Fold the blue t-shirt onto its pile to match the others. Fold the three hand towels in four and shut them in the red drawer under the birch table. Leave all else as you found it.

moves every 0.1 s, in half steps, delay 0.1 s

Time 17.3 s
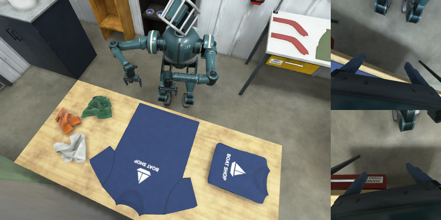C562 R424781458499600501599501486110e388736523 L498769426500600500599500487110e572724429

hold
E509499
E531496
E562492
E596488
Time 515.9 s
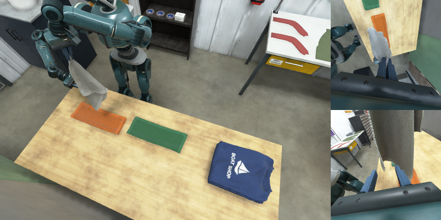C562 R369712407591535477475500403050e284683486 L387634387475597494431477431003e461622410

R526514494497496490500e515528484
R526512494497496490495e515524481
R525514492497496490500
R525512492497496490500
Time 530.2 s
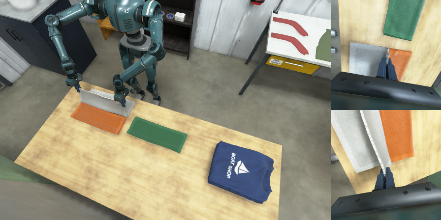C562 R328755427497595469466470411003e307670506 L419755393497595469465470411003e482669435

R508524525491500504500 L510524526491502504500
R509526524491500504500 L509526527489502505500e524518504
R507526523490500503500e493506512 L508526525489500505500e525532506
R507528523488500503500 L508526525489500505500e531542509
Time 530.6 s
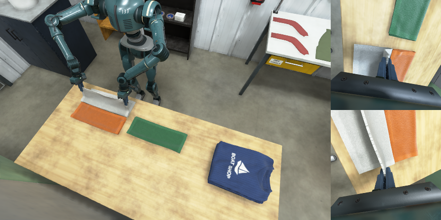C562 R329760432493592463467463413003e304671510 L421760399493593463466463414003e487671435

R507526523489500505500 L509526524489500505500e528546511
R508528525489500505500 L509528524489500505500e528546513
R508526521488500503500 L507528523487500506500e525546515
R507528519488500503500 L506530522487500506500e527556520
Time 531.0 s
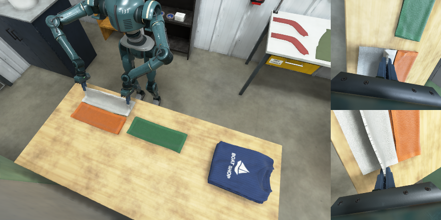C562 R331766437490589455468454417003e303675513 L423766404489589456468455417003e494681438

R507530519489500505500 L507530519489500505500e531566527
R506534517489500505500 L508532516489500505500e529570533
R506532513488500503500 L506532513487500506500e525564534
R505530511488500503500 L505532511489500505500e517556532
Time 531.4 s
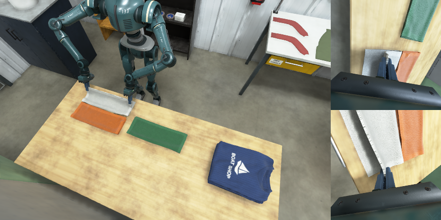C562 R332773440487584448470447421003e302681516 L424772408486585449469447421003e499693443

R503528507491500504500 L503528510491500504500e513546527
R501524506493500503500 L503522505e508534521
R501516502 L502516504496500502500e505522515
L500508500496500502500
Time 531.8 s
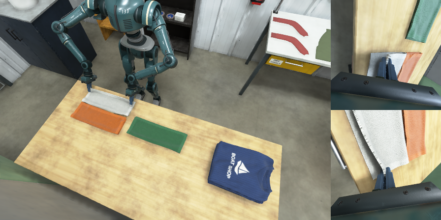C562 R332778442485581443471441424003e302687518 L425778409484582444471442424003e502703449

hold
hold
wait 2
R500500500500500500514 L498500501500502500514
R500498500 L498498501e503508505
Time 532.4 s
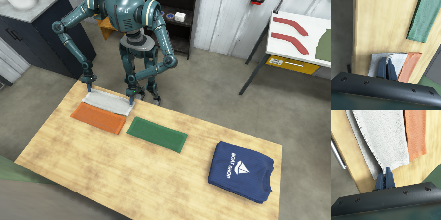C562 R332779442485581443471441424003e303688518 L425779409484581443471441424003e502705450

Le504514509
R500498500 L502498499
R500498500 Le504510509
R499496503 L501498502
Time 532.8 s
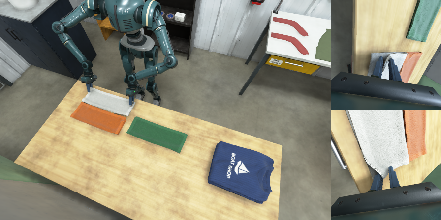C562 R332778442485581443471441424017e303688518 L425778409483581444470441425017e503706451

R501496515504500498500 L508498512504500498500e509512514
R503498525507500497500 L515496522507498497500
R505498533509500496500 L521498530509500496500
R506498535508500498500 L519498531509500496500
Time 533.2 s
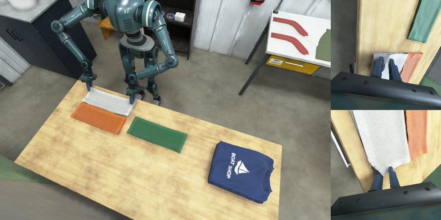C562 R333778444486582445470444423017e302687520 L427778412485583446470444423017e505708453

R504498536508500498500 L521498530509500496500
R504496531507500497500 L518496524508500498500
R503494525507500497500 L515494522508500498500
R502490519505500497500 L512490516505500497500
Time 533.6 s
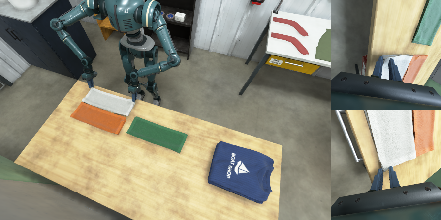C562 R334777452488586450469449420017e300685523 L431777418486586451469449420017e509707454

R501486515505500497500 L508484512504500498500
R501480515e494480505 L509480509504500498500
R499472512504500500500 L507472510504500498500
R500468509504500500500 L506468508504500498500
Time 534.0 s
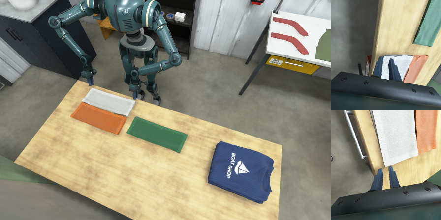C562 R334774455489588453469452418017e298682525 L433774421488588454468453418017e511705455

R501462506504500498500 L504464505504500498500
R500462504504500498500 L504462503504500498500e506478490
R501476502 L501474502
R500492500
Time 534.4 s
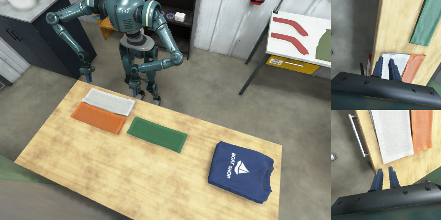C562 R334766457490589455468455417017e296676527 L434766422488589456467455417017e513702453

hold
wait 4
R499500498
hold
hold
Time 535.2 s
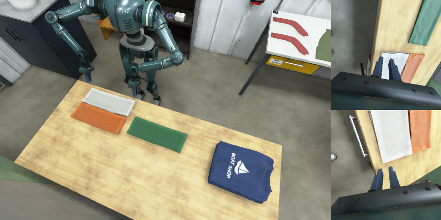C562 R334765457490589456468455416017e296676527 L434765422489589456467455417017e513701453

hold
B501501500
B501503499
B502507497
B503511495
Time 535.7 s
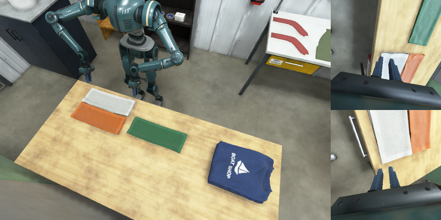C562 R334765456490589456468455417017e297676527 L434765422489589457467455417017e513701452

B505515493
B506518492
B507521491
B507524490
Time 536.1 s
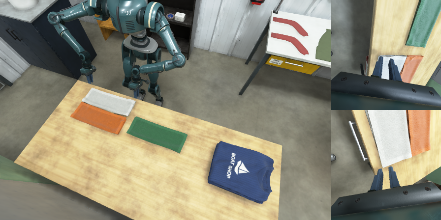C562 R338765454489589456466455417017e301676525 L437765417488589457466455417017e516701447

B508527488
B509530486
B510532486
B511535485
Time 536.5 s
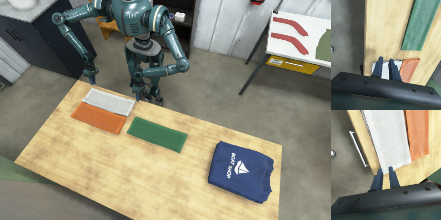C562 R345765450488589456463455419017e310676523 L442765409486589457463455419017e522701437

B511536484
B512538483
B512539483
B512539483
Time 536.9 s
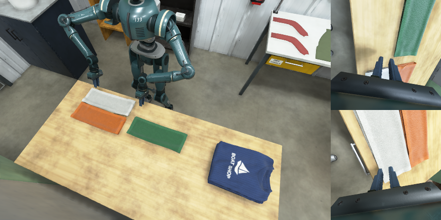C562 R353765444486589457459455420017e321676518 L449765399484589458459455421017e530701423

B512539482
B512539482
L500500500 B512539483
B512539483
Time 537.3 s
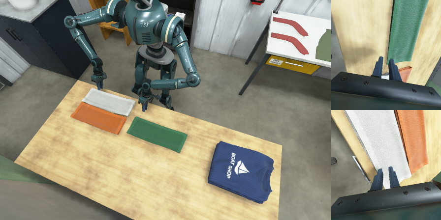C562 R362765437483589458455455423017e334676513 L455765387482589459455455423017e537701407

B512538484
B512537484
B511535485
B510533485
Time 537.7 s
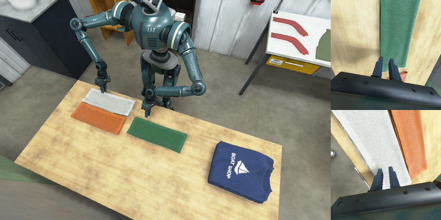C562 R370765430481589459452455425017e346676507 L460765375480589460451455425017e543701391

B509530486
B509527488
B507524490
B506521491
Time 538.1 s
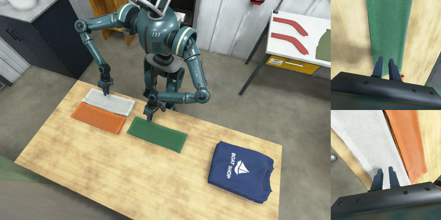C562 R375765424480589459449455427017e355676502 L464765366478589461448455427017e548701378

B505518491
B505515493
B504512495
B503508497
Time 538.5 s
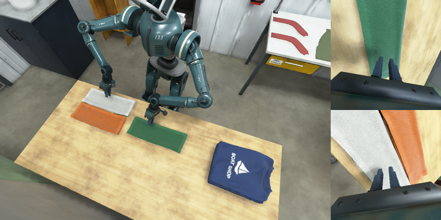C562 R379765421479589460447455428017e361676499 L466765361478589461447455428017e550701370

B501504498
hold
hold
B500502500
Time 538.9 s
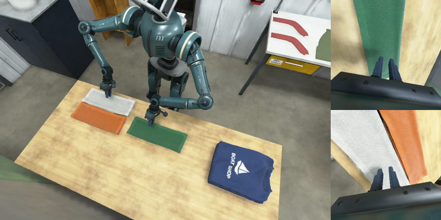C562 R380765420479589460447455428017e362676498 L466765360477589461446455429017e551701368

B501503499
B502504498
B502505498
B501506498
